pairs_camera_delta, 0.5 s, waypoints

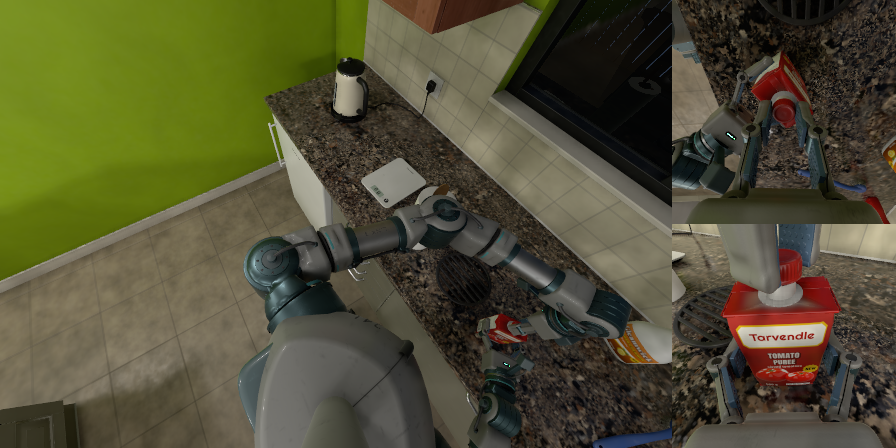R 472 301 731, 44 -63 64, 89 40 -21, 73. L 473 261 654, -1 46 89, 91 -36 20, 26. Base. Camera 854, 0 -47 -88

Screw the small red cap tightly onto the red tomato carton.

R: position x=+0 y=+1 z=+1 rotation rx=-0.2 ry=+0.0 rz=+0.1 grip=-3 | L: position x=+0 y=+3 z=+4 rotation rx=+0.0 ry=+0.1 rz=+0.2 grip=-8 | base forward=+0 left=+0 turn_left=+0.0
